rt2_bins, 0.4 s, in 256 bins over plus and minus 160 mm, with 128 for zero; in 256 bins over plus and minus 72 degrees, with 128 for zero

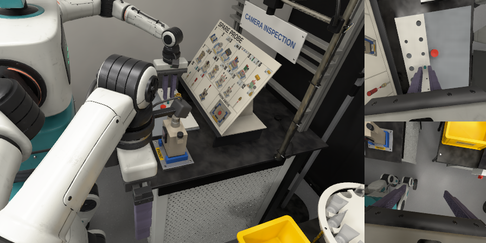R 230 -350 224, 0 0 -100, 0 -100 0, 128. L 499 217 51, 0 0 -100, -100 1 0, 19. Base. Camera 179 -633 653, 33 70 -63, 93 -35 9

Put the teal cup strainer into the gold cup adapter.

0 128 128 128 128 128 128 0 129 128 112 128 128 128 218 128 128 128
